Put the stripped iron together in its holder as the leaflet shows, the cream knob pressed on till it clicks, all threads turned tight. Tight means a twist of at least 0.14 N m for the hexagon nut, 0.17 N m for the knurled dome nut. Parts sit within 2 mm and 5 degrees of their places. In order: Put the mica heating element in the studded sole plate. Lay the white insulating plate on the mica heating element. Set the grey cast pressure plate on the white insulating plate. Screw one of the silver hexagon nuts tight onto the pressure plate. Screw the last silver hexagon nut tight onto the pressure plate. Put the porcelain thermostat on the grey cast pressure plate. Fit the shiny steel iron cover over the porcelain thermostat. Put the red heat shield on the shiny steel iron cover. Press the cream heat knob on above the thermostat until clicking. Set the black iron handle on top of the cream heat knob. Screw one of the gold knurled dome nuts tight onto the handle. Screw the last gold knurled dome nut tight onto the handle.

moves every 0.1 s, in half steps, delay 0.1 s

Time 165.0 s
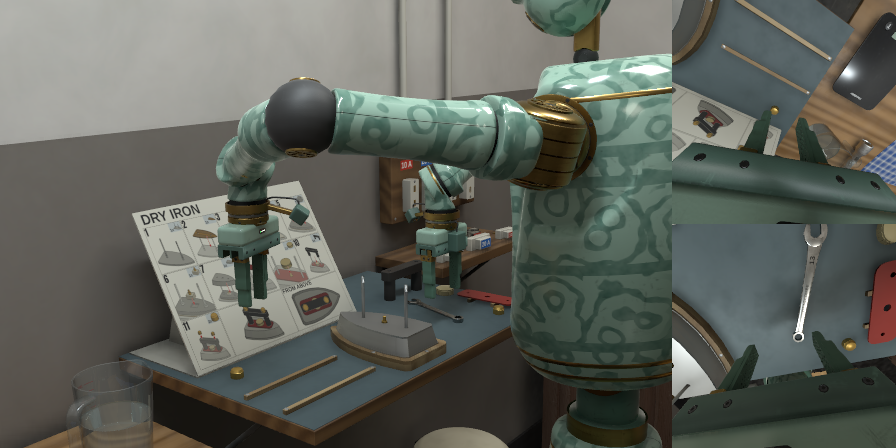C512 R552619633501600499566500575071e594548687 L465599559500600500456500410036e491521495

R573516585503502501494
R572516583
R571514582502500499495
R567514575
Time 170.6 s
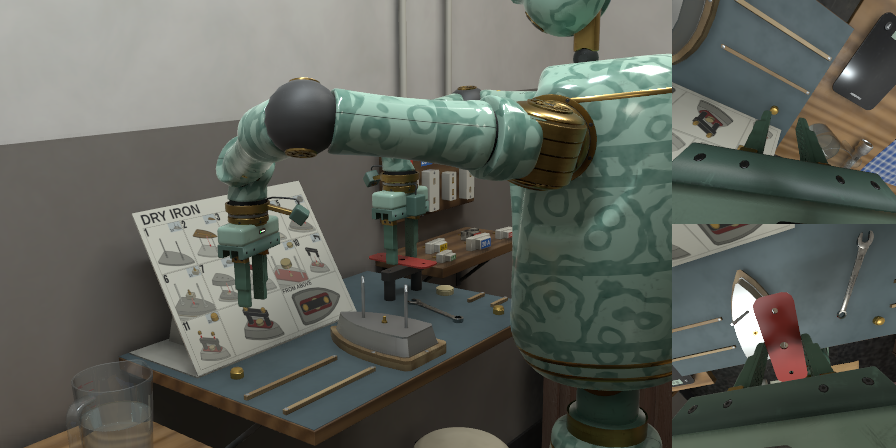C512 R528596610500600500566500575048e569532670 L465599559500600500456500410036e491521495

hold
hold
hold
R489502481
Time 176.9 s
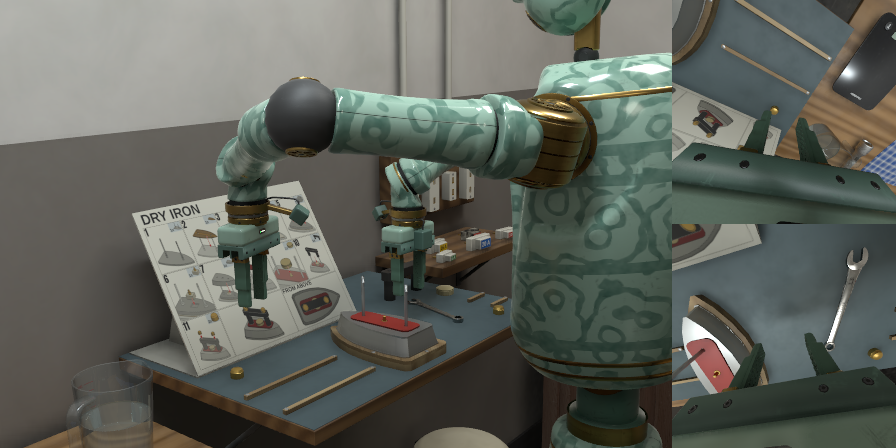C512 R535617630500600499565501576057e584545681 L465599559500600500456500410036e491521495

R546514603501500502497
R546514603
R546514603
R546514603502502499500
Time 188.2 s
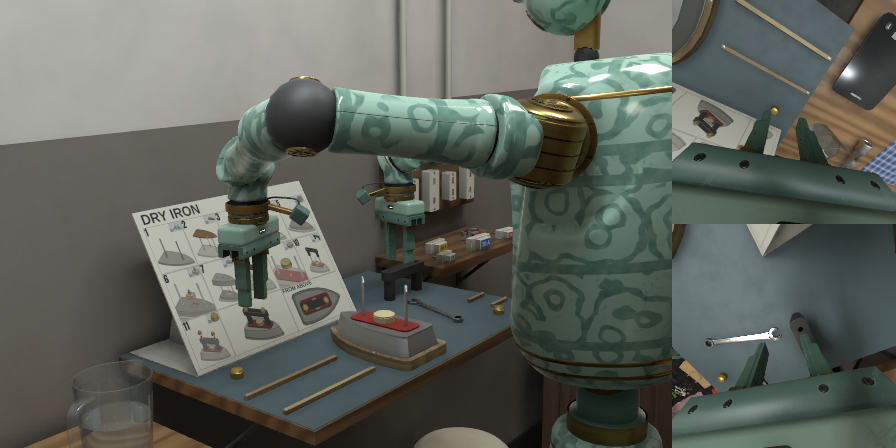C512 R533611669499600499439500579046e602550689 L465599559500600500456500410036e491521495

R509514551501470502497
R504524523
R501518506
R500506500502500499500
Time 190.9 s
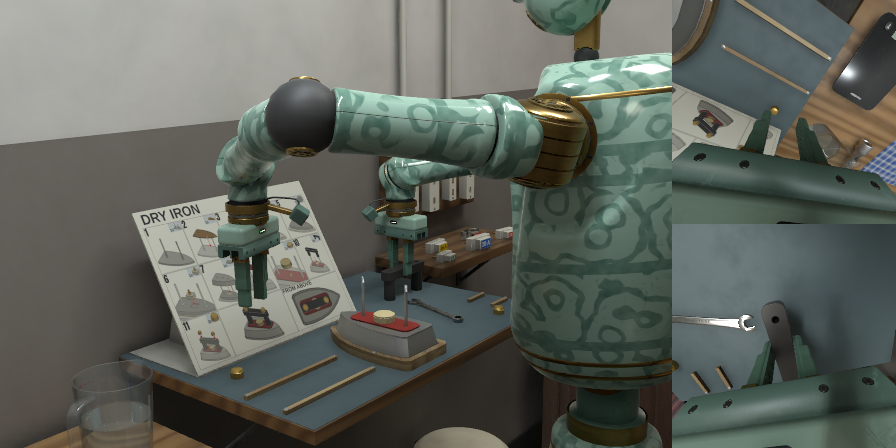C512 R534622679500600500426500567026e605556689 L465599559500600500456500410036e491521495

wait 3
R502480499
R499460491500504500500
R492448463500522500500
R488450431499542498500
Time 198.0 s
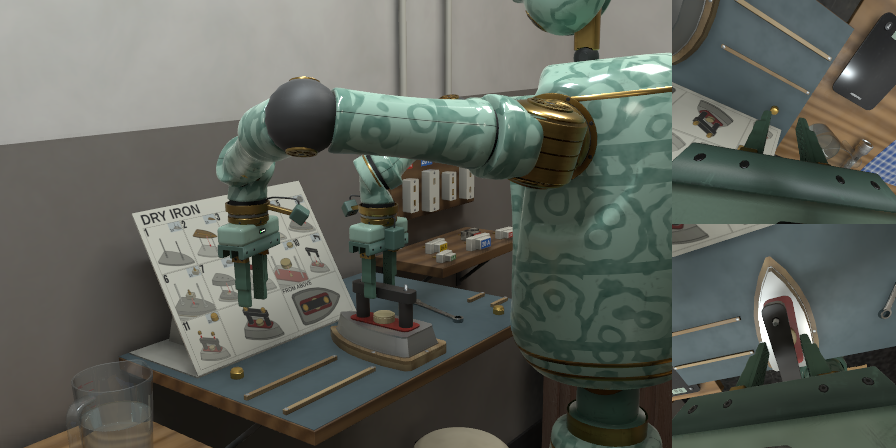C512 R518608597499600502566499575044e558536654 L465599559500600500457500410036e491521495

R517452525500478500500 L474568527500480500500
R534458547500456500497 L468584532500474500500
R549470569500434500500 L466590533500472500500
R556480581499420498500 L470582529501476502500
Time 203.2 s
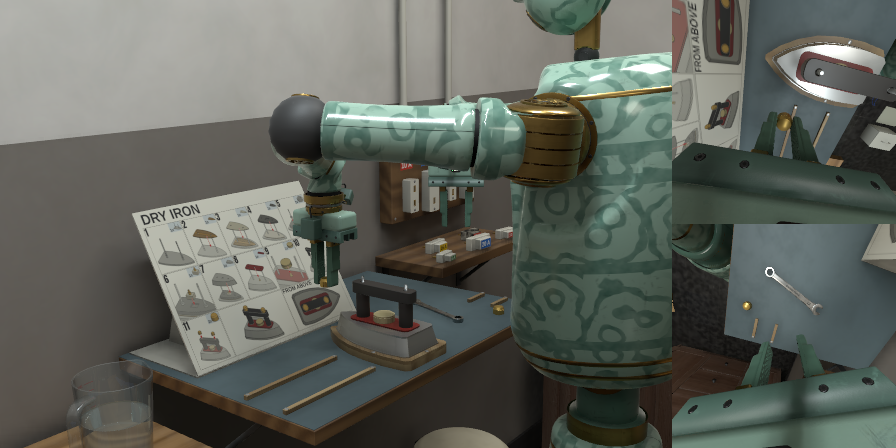C512 R561591659500600500402500519035e624540695 L496601595499600500580500439020e490528525

L566470545500448500500
L550478534502460499500
L534486522502472499500
L516492512
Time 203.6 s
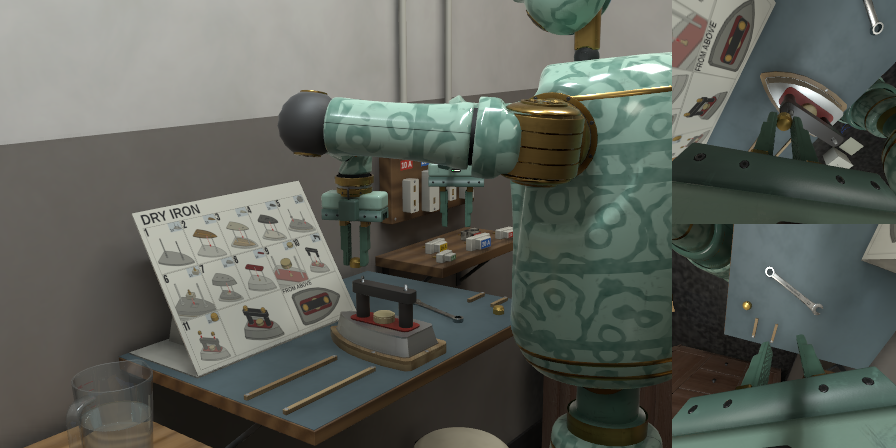C512 R561591659500600500402500519035e624540695 L508596604500600500595500470020e492527535

L505498504500496500500
hold
hold
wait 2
L504508491
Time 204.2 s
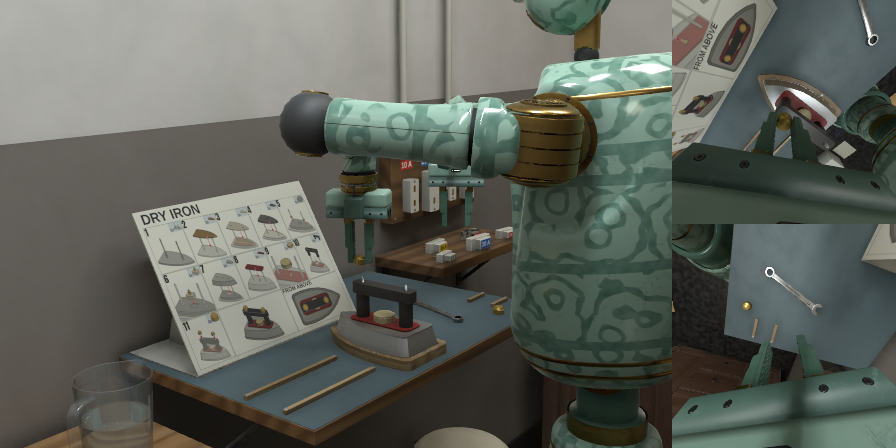C512 R561591659500600500402500519035e624540695 L509596605500600500596500473020e492527537

L505518485
L505522485499500498500
L504518491
hold
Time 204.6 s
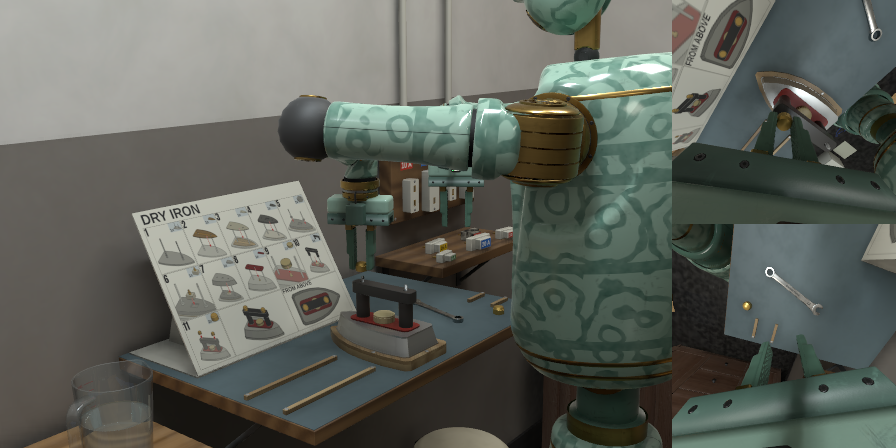C512 R561591659500600500402500519035e624540695 L510599603500600500596500473020e492529535

hold
hold
L500502500
L500506500
L500510500
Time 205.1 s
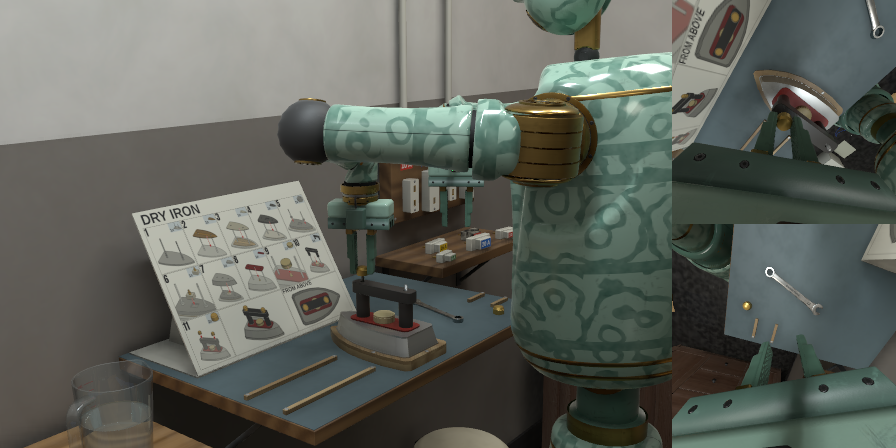C512 R561591659500600500402500519035e624540695 L510600603500600500596500473020e492530535

L500510500
L502510499
hold
hold
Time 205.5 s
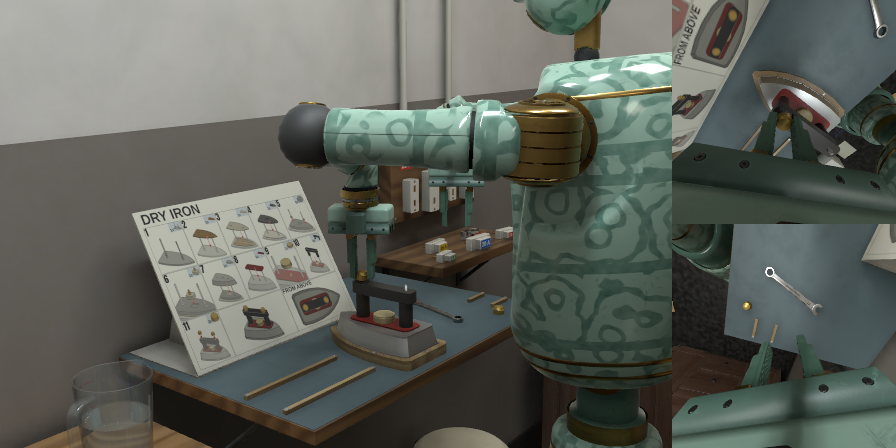C512 R561591659500600500402500519035e624540695 L510602603500600500596500473021e492531535

L502502499500536500500
L502500499500574500500
L501500497500602500500
L502500499502614499500
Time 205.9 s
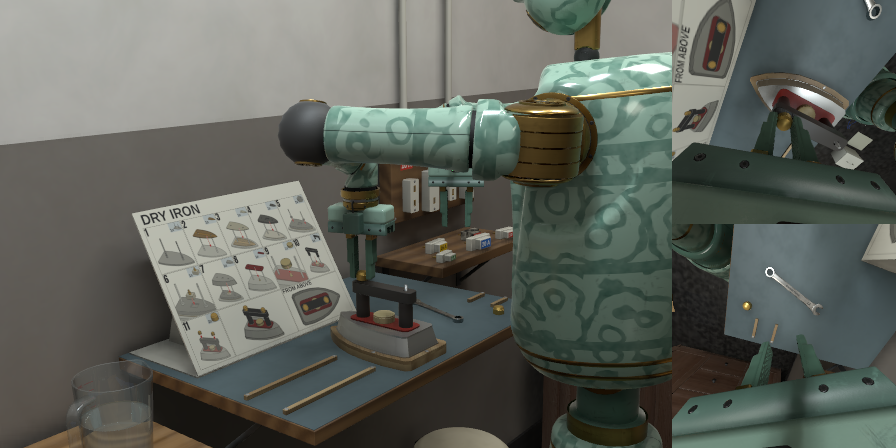C512 R561591659500600500402500519035e624540695 L510602603500600500587500450020e492530536

L502500499502620499500
L500500500500620500500
L500500500500620500500
L500500500500622500500
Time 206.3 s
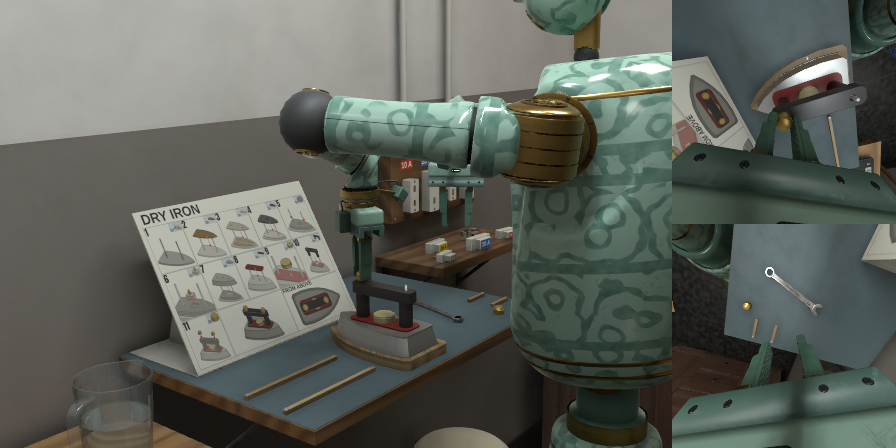C512 R561591659500600500402500519035e624540695 L510602603500600500520500402020e493526537

L500500500502622499500e505474504
L500500500502622499500
L500500500501622502500
L500500500501620502500
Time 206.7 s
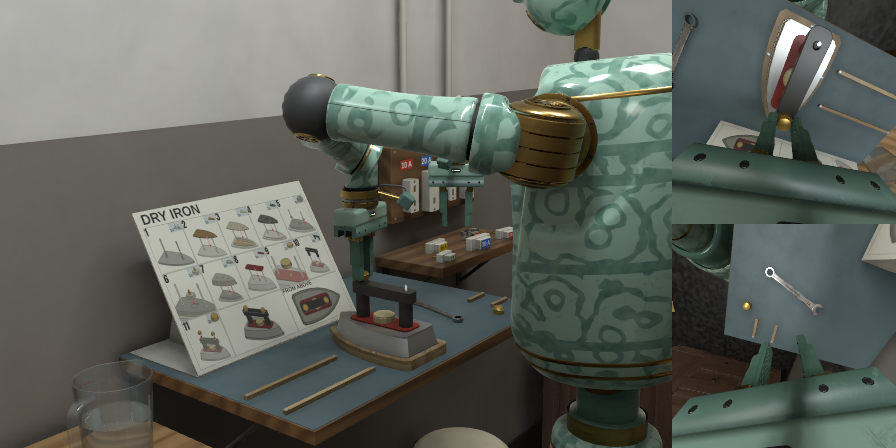C512 R561591659500600500402500519035e624540695 L510602603500600500438500422021e494521538

L500500500502620499500
L502500499500622500500
L502500499500622500500
L502500499500622500500
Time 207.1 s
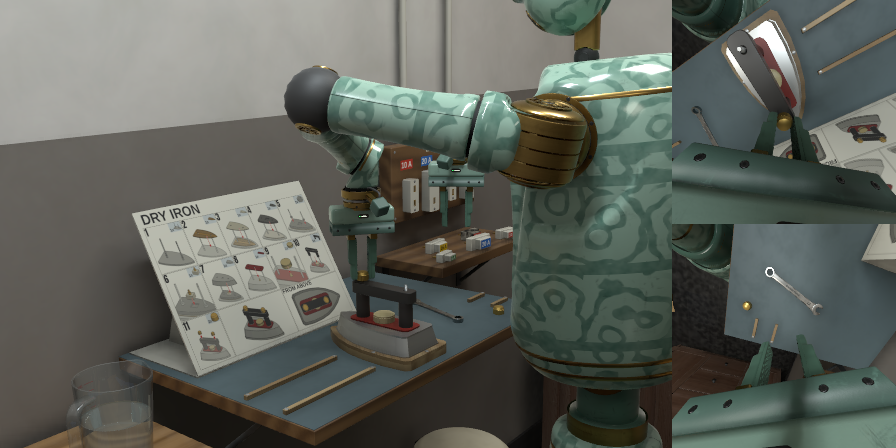C512 R561591659500600500402500519035e624540695 L510602603499600500400499498020e494518539

L502500499500622500500
L502500499499620498500
L502500499499620498500
L502500499501622497500
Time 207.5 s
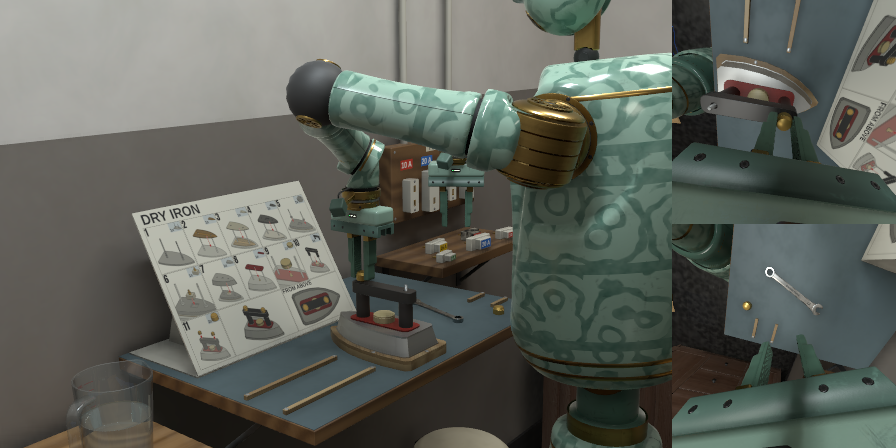C512 R561591659500600500402500519035e624540695 L510602603499600500434500575020e495516540

L501500497502622499500
L501500497500620500500
L501500497500620500500
L502500499500620500500
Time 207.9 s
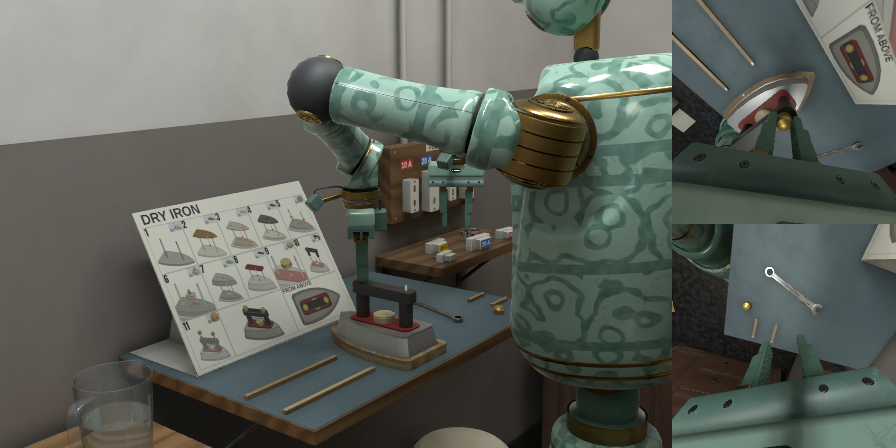C512 R561591659500600500402500519035e624540695 L510602603500600500515500599020e496515540

L502500499500610500500
L501500497500592500500
L501500497500556500500
hold
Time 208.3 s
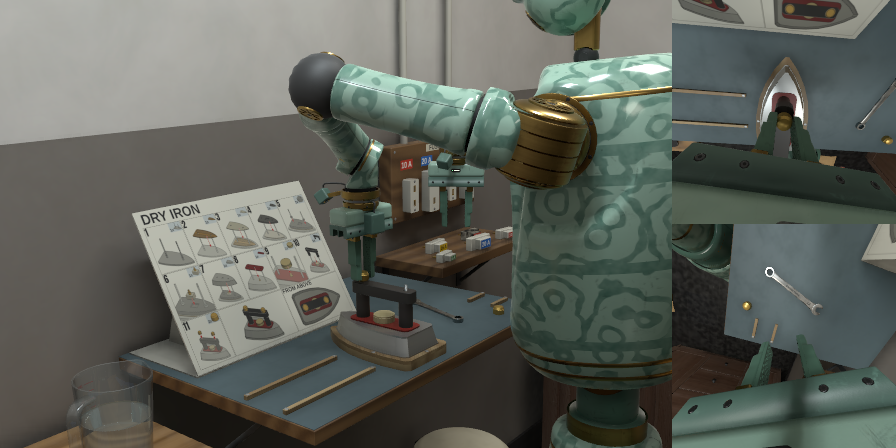C512 R561591659500600500402500519035e624540695 L510602603500600500580500560020e496514540

hold
L502500499500500500500
hold
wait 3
L501500497500496500510
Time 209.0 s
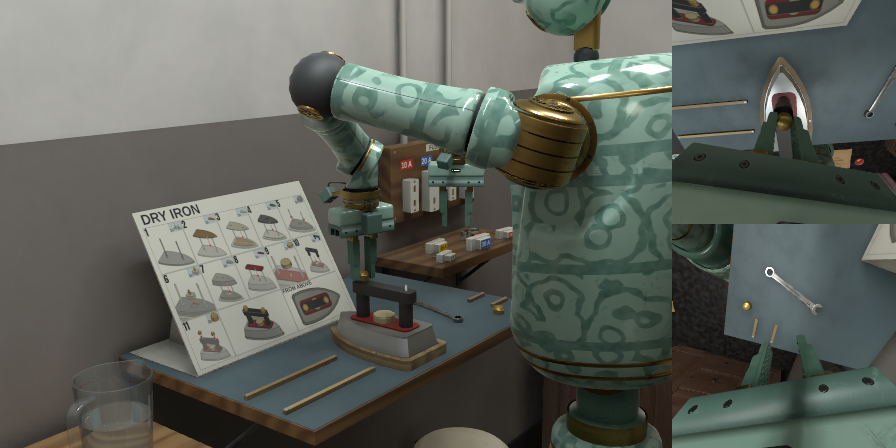C512 R561591659500600500402500519035e624540695 L510602603500600500586500552020e496514541

L501500497500486500508
L500500500500458500500
L500498500500428500500
L500498500500402500500
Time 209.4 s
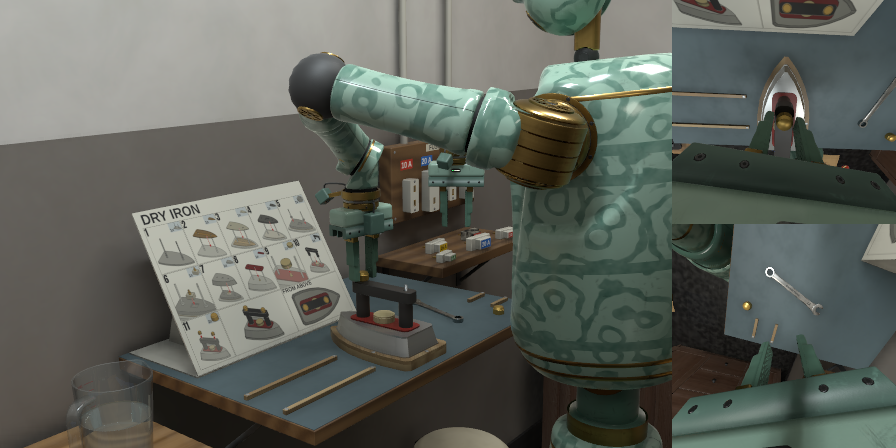C512 R561591659500600500402500519035e624540695 L510602603500600500573500568028e496514540

L500500500500388500500
L500500500500382500500
L500498500500382500500
L500498500500382500500
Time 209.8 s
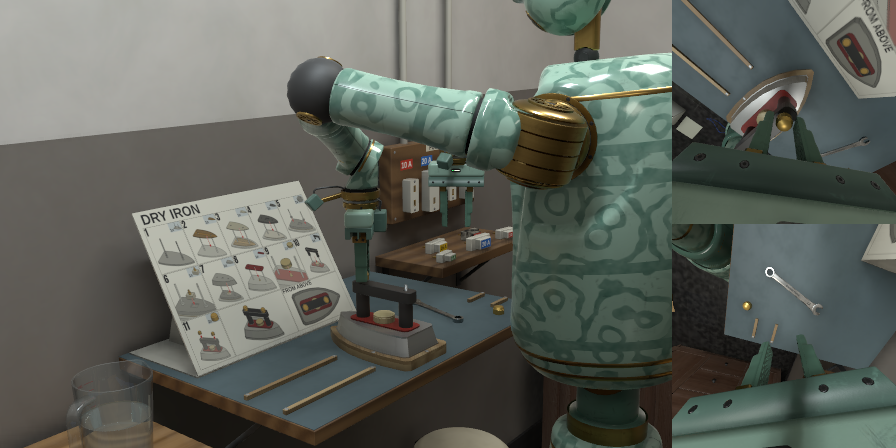C512 R561591659500600500402500519035e624540695 L510602603500600500502500600028e495515540

L502500499500380500500
L502500499498380501500
L502500499498382501500
L500498500500382500500
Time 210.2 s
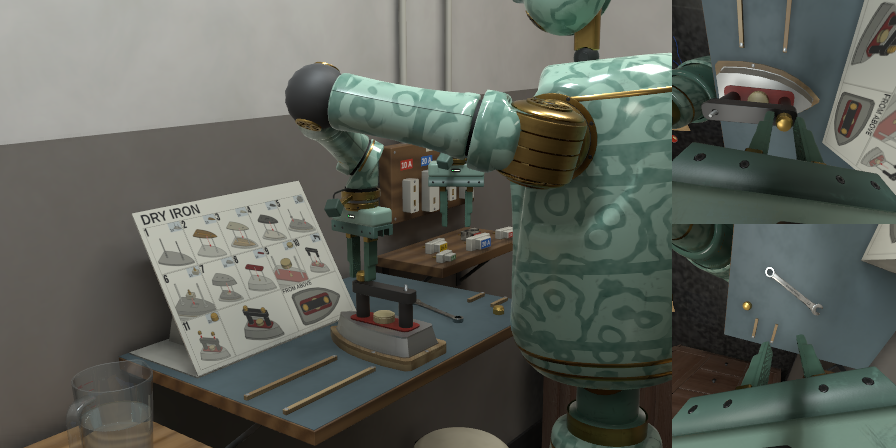C512 R561591659500600500402500519035e624540695 L510602603500600500426500567028e495517539

L499498498501382502500
L501500497500382500500
L502500499500382500500
L500500500500380500500
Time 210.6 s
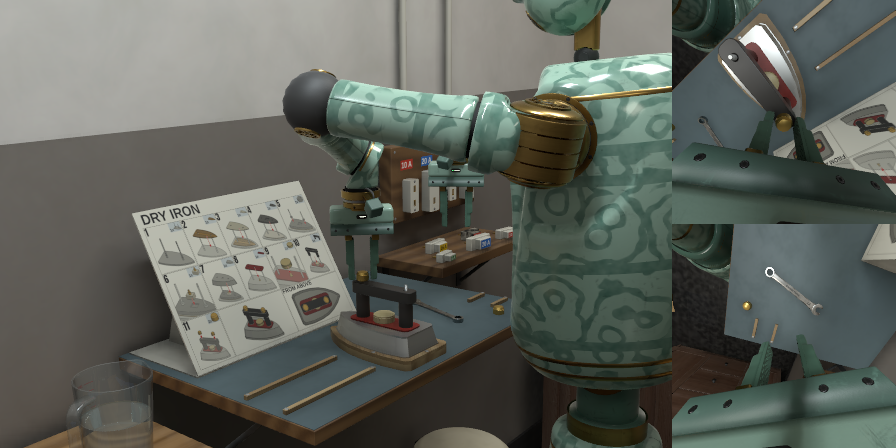C512 R561591659500600500402500519035e624540695 L510602603500600500401500488028e494520538

L500498500498380501500
L502500499498382501500e498506497
L502498499500382500500
L500500500500382500500
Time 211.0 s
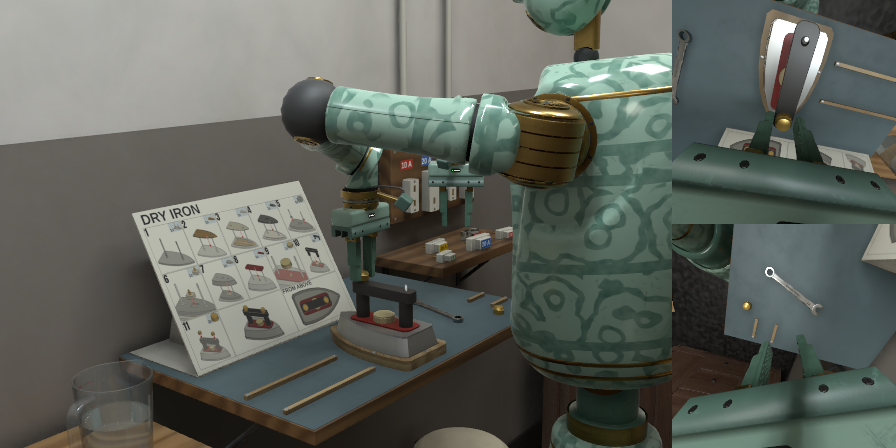C512 R561591659500600500402500519035e624540695 L510602603500600500444500417028e493523537

L500500500498382501500
L500500500498392501500
L502498499498410501489
L502500499500442500500
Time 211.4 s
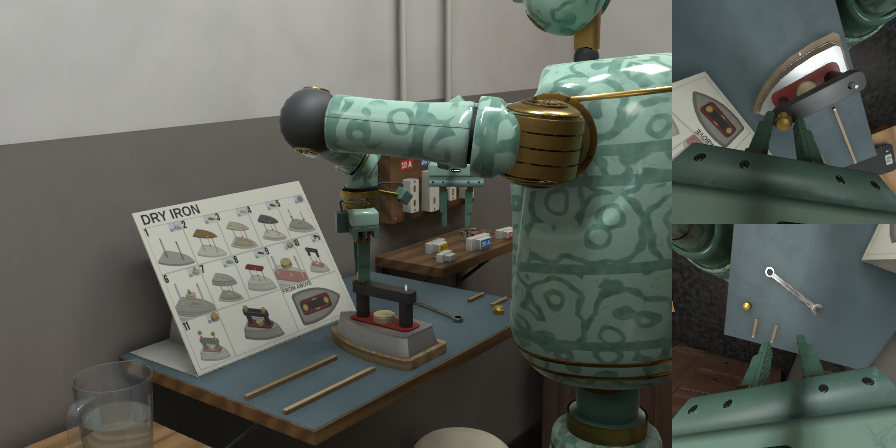C512 R561591659500600500402500519035e624540695 L510602603500600500521499402028e492526537

L502498499500478500500
L502498499500528500494
L502498499500570500500
L502498499500600500500
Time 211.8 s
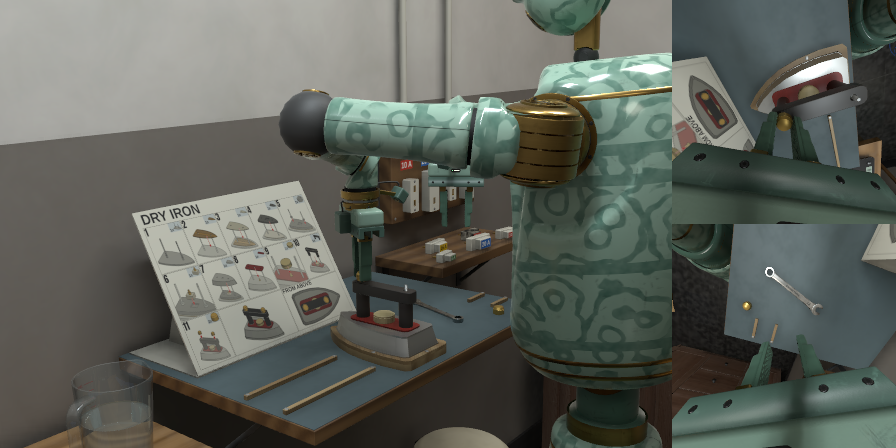C512 R561591659500600500402500519035e624540695 L510602603500600500523499403021e492527536

L502498499500614500500
L502498499502618499500
L502500499502620499500
L502500499502620499500
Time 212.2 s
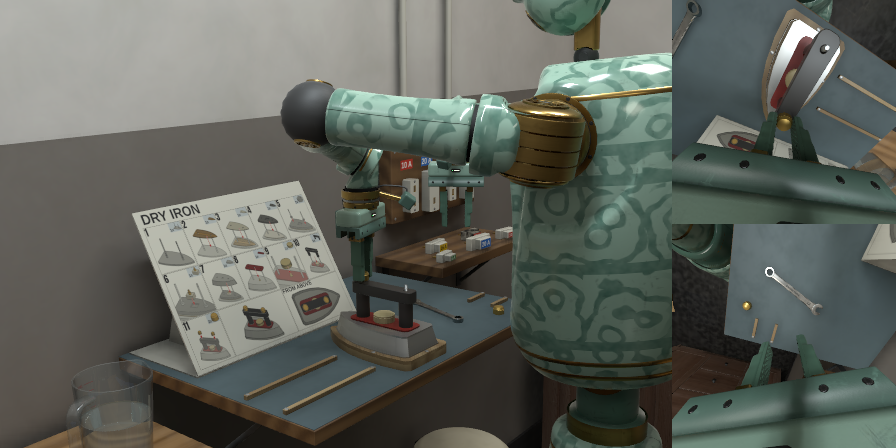C512 R561591659500600500402500519035e624540695 L510602603500600500446500416021e493523537

L501498497502620499500
L501498497500622500500
L501500497500622500500
L501500497500620500500
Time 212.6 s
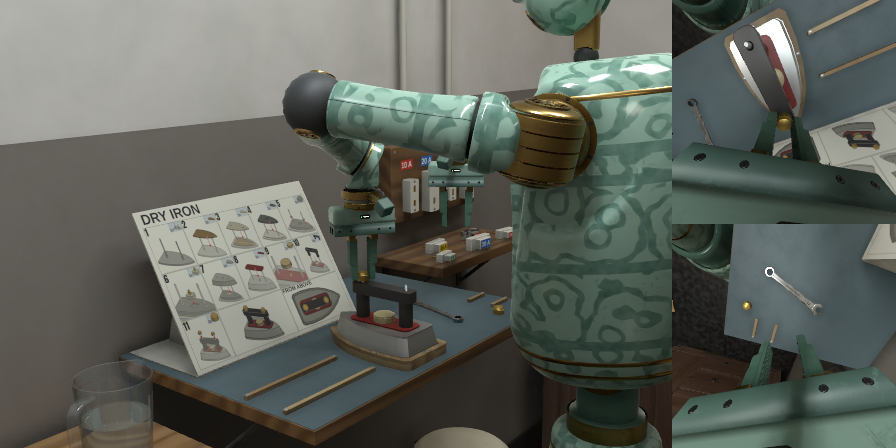C512 R561592659500600500402500519035e624540695 L510602603499600500401499488021e494520538

L501500497500620500500
L501500497499620498500
L501500497499620498500
L499500498500622500500
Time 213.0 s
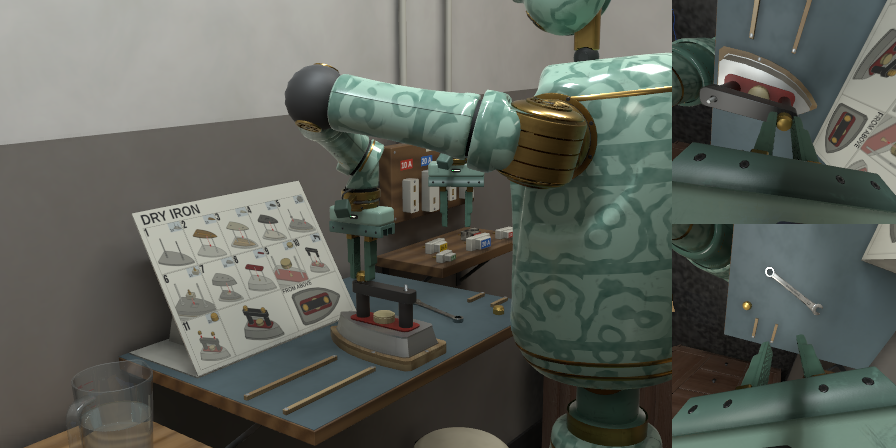C512 R561591659500600500402500519035e624540695 L510603603500600500427500568021e495518539

L499500498500622500500
L499500498500620500500
L499500498500620500500
L499500498500620500500
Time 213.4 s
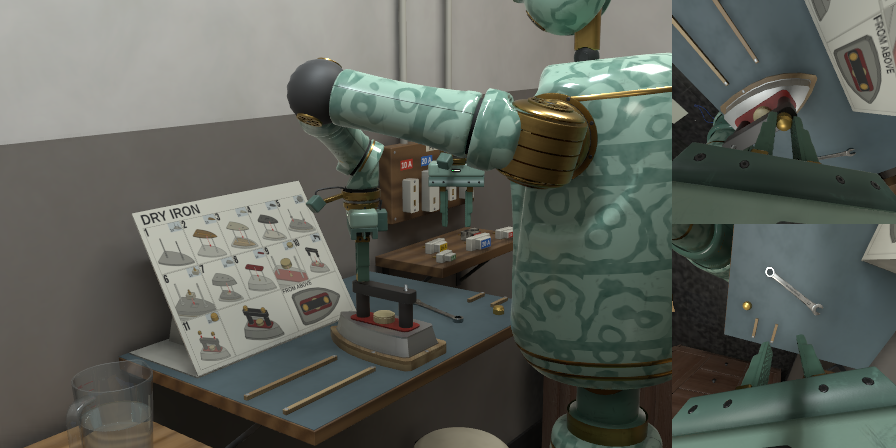C512 R561591659500600500402500519035e624540695 L510603603500600500505500600021e495516540

L499500498499618498500
L499500498499608498500
L500500500502592499500
L500500500502556499500
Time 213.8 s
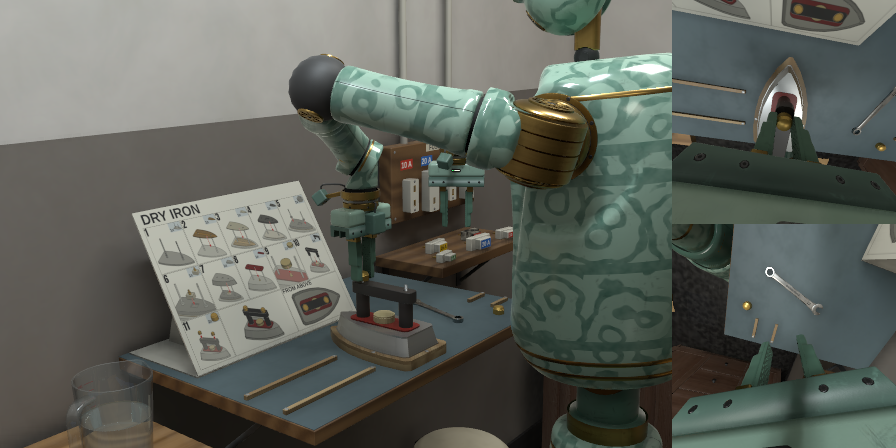C512 R561591659500600500402500519035e624540695 L510603603500600500576500565021e496515540

L500498500500522500500
hold
hold
L499498498500496500510
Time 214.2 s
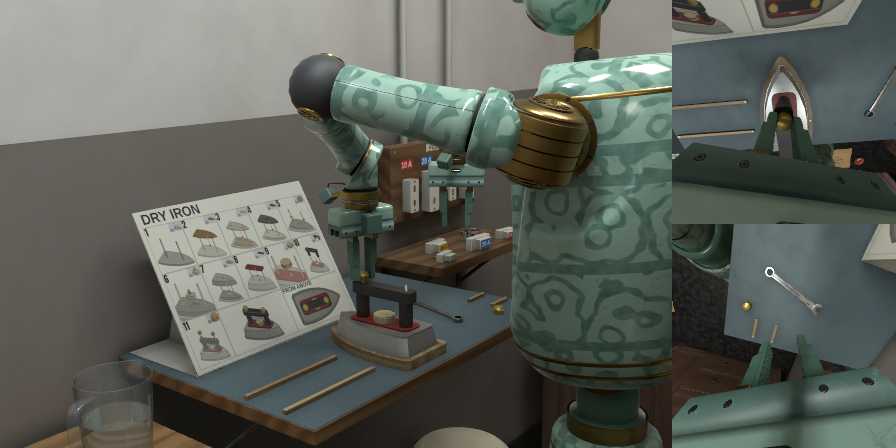C512 R561591659500600500402500519035e624540695 L510603603500600500586500552021e496514541

L499498498500486500507
L500498500500458500500
L502500499500428500500
L502500499500402500500
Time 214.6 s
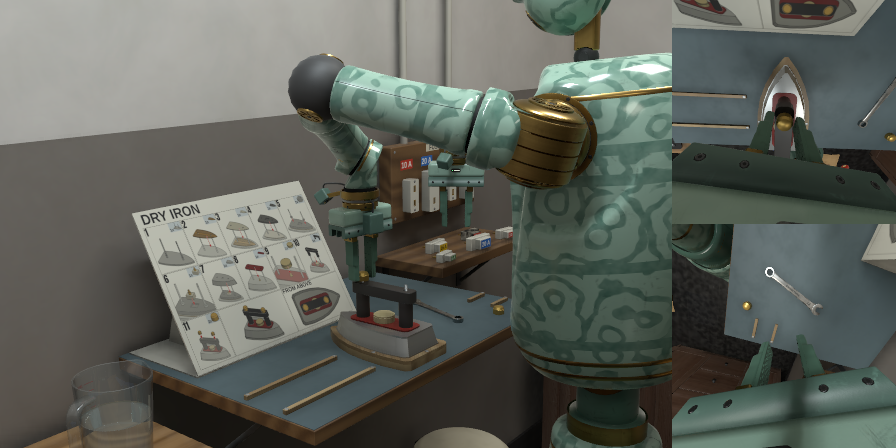C512 R561591659500600500402500519035e624540695 L510602603500600500573500568028e496514540

L502500499500388500500
L500500500499382503500e500500500
L500498500498382501500
L502498499500382500500
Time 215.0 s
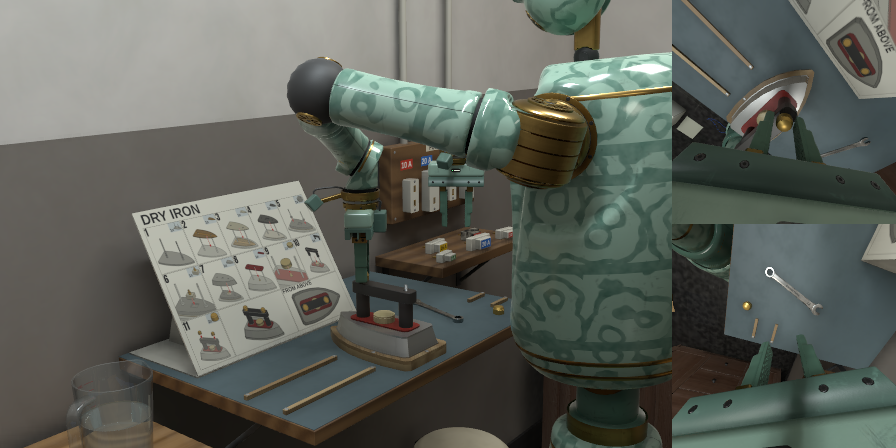C512 R561591659500600500402500519035e624540695 L510603603500600500502500600028e495516540

L502500499500382500500
L501500497500380500500
L500500500501380502500
L500498500499382503500
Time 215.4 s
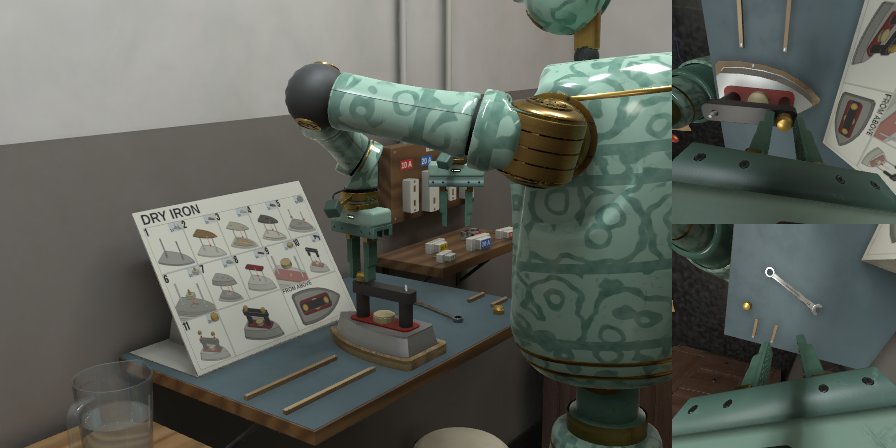C512 R561591659500600500402500519035e624540695 L510603603500600500426500567028e495517539

L500498500498382501500
L502500499500382500500
L502500499500382500500
L500498500500380500500
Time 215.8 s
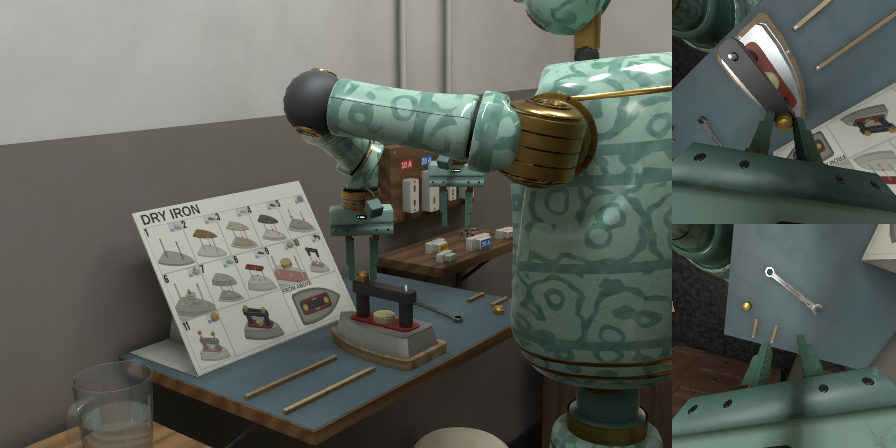C512 R561591659500600500402500519035e624540695 L510603603500600500401500488028e494520538

L500498500500380500500
L502500499498382501500
L502500499498382501500
L500500500501382502500
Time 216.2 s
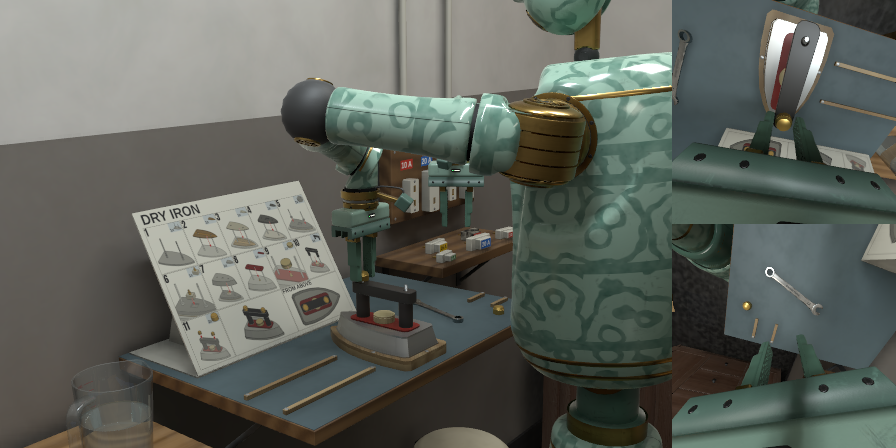C512 R561591659500600500402500519035e624540695 L510603603500600500444500417028e493523537

L500500500501384502500e497510495
L502498499500392500500
L502498499497408499489
L502500499500442500500
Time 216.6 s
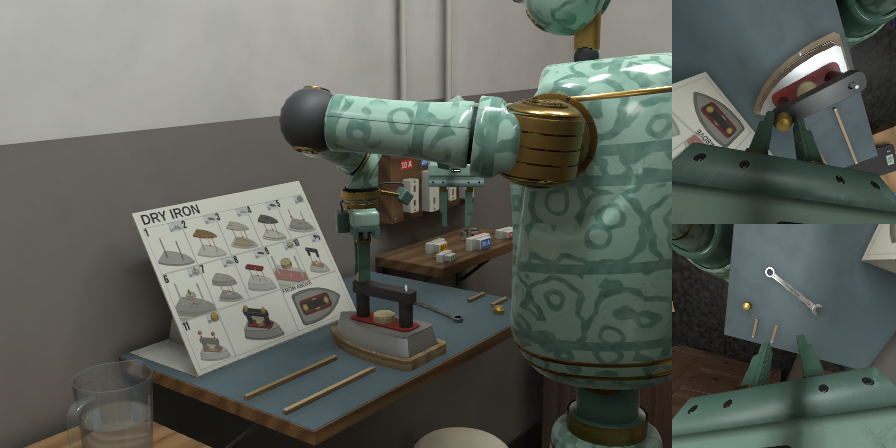C512 R561591659500600500402500519035e624540695 L510602603500600500521500402028e493526537

L501500497500480500500
L499500498500528500500
L500500500500568500494
L500500500500598500500
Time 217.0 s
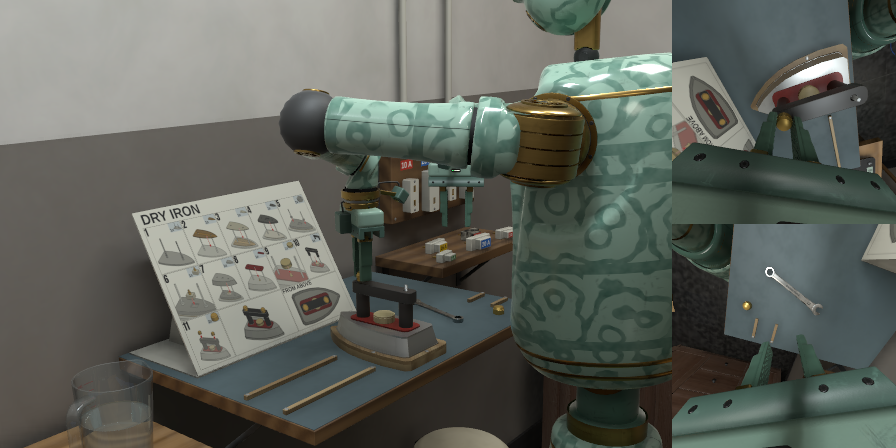C512 R561591659500600500402500519035e624540695 L510603603500600500523500403021e492526536

L500500500500614500500
L499500498500620500500
L499500498500622500500
L499500498500620500500
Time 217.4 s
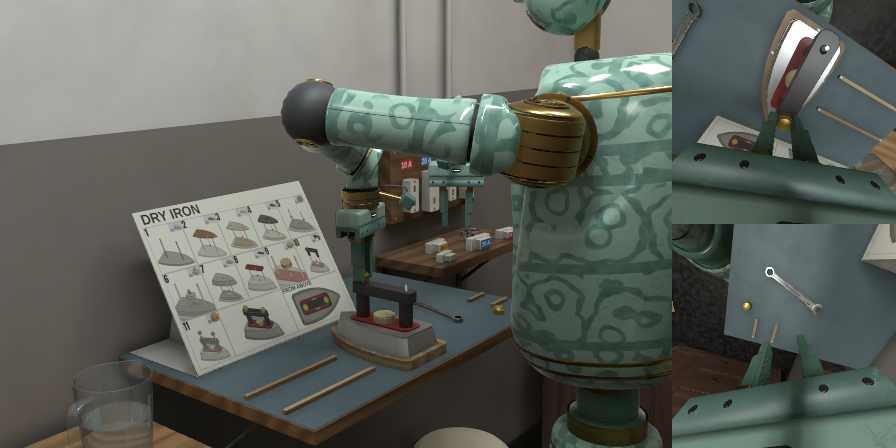C512 R561591659500600500402500519035e624540695 L510603603500600500445500416021e493523537

L500500500502620499500
L500500500502620499500
L500500500502622499500
L500500500500622500500
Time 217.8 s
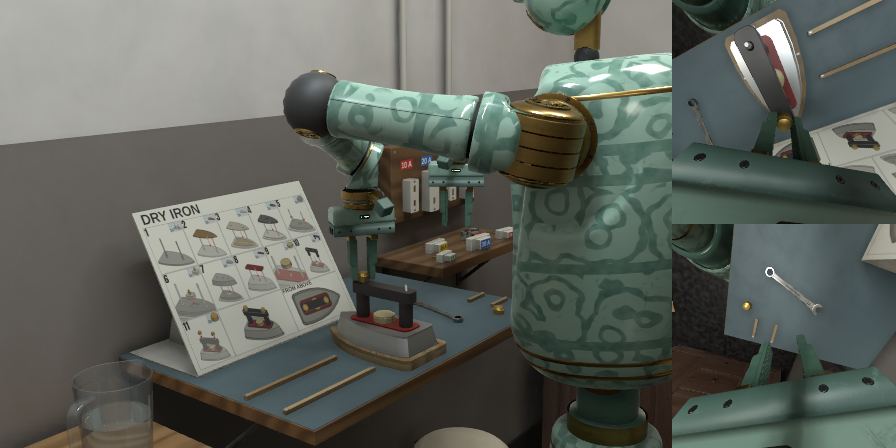C512 R561591659500600500402500519035e624540695 L510603603500600500401500488021e494520538

L500500500500620500500
L500500500502620499500
L500500500502620499500
L500500500502620499500
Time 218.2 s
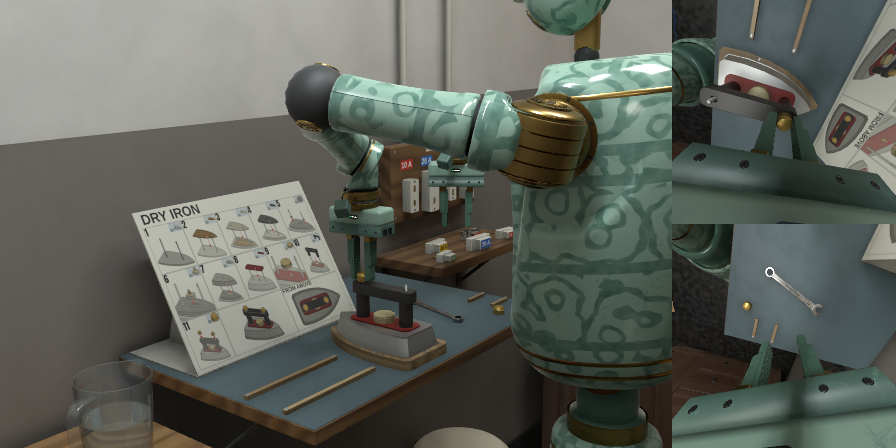C512 R561591659500600500402500519035e624540695 L510603603500600500427500568021e495518539

L500500500500620500500
L502500499500622500500
L501500497500622500500
L501500497500620500500
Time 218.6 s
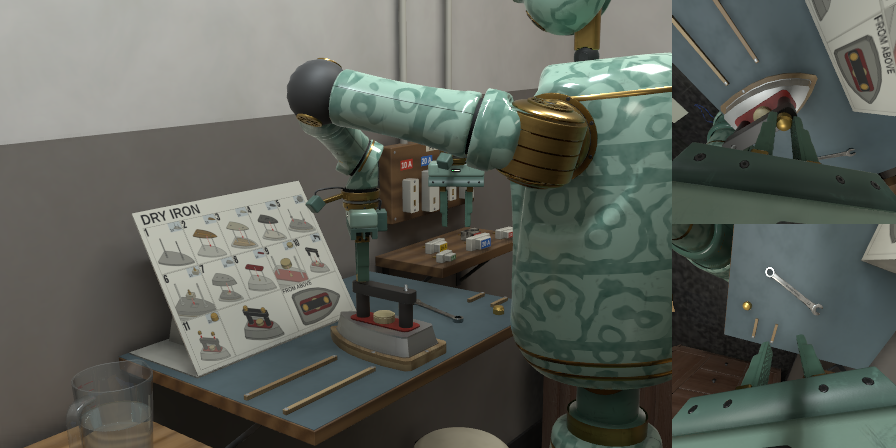C512 R561591659500600500402500519035e624540695 L510603603500600500505500600021e495516540

L502500499500618500500
L502500499502608499500
L502500499502592499500
L501500497500556500500
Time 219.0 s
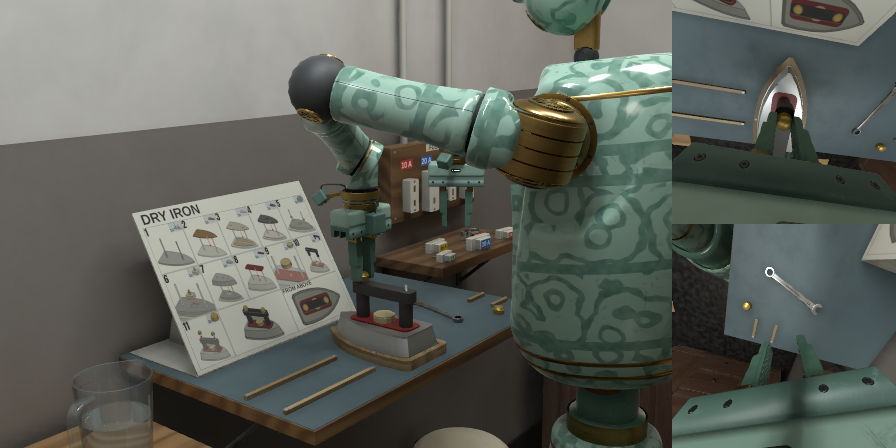C512 R561591659500600500402500519035e624540695 L510603603500600500576500565021e496515540

L501500497500522500500
hold
hold
L502500499500494500510
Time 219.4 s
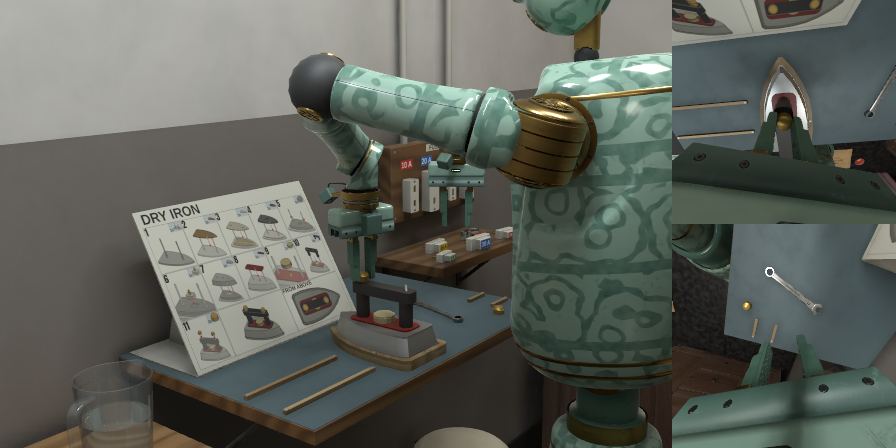C512 R561591659500600500402500519035e624540695 L510603603500600500586500551021e496514540

L502500499500486500507
L500500500500458500500
L499498498500428500500
L500498500500402500500e498502501
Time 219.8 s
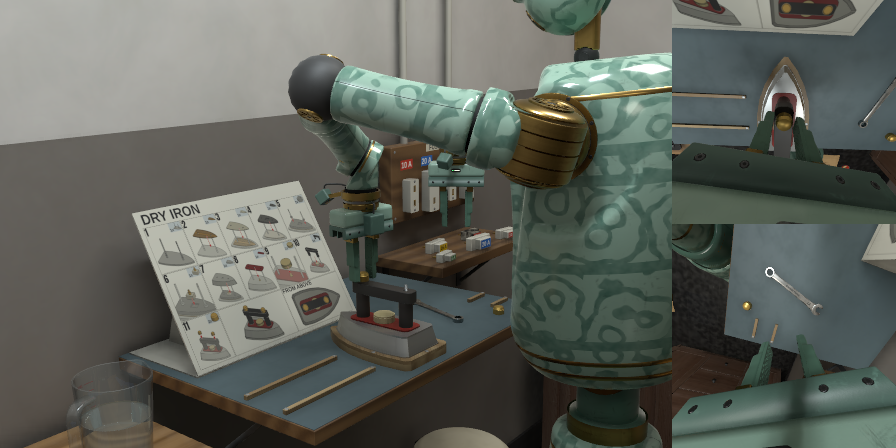C512 R561591659500600500402500519035e624540695 L510603603500600500573500568028e496515540

L500500500500388500500
L500500500500382500500
L502498499500382500500
L500498500500382500500
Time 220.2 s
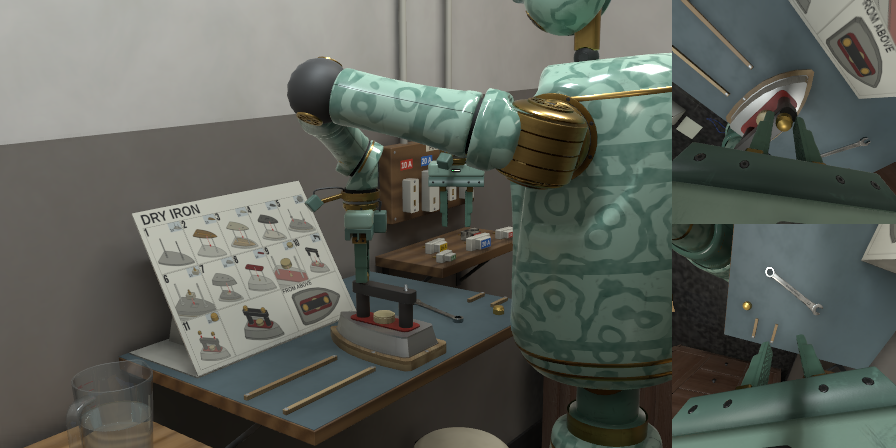C512 R561591659500600500402500519035e624540695 L510603603500600500502500600028e495516540

L500498500500380500500
L499500498498380501500
L502500499498382501500
L502500499500382500500
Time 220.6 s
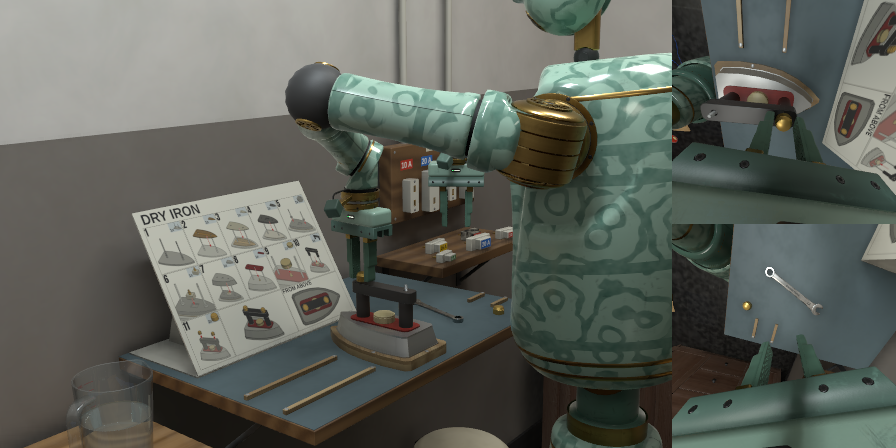C512 R561591659500600500402500519035e624540695 L510603603500600500426500567028e495517539

L502498499501382502500
L502500499500382500500e498504497
L500500500500380500500
L500500500498380501500
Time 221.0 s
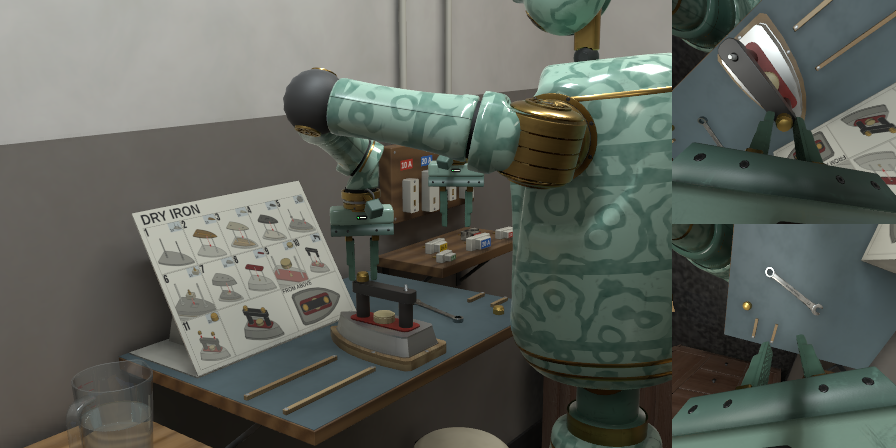C512 R561591659500600500402500519035e624540695 L510603603500600500401500488028e494519538

L500498500498382501500
L500498500500382500500
L502500499501382502500
L501500497498380501500
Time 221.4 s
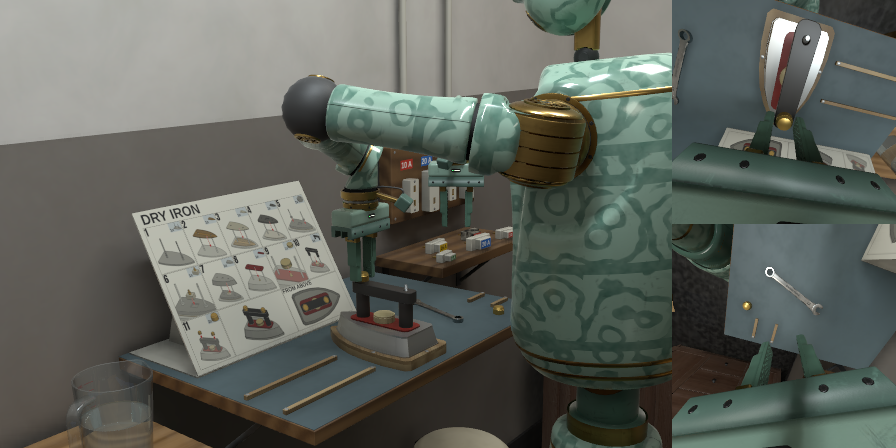C512 R561591659500600500402500519035e624540695 L510603603500600500444500417028e493522538

L502498499500384500500
L502500499500394500500
L500500500500410500489
L500500500498440501500
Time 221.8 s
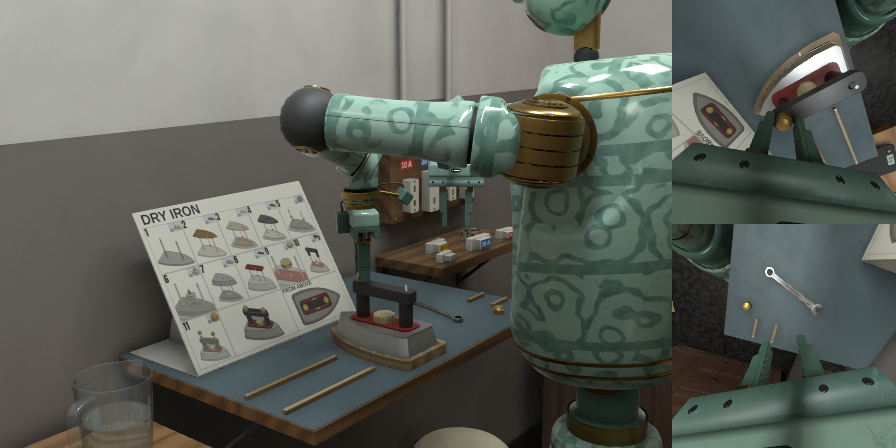C512 R561591659500600500402500519035e624540695 L510603603500600500520500402027e493525537

L499498498498478501500
L499498498500528500500
L499498498500570500495
L499498498500600500500
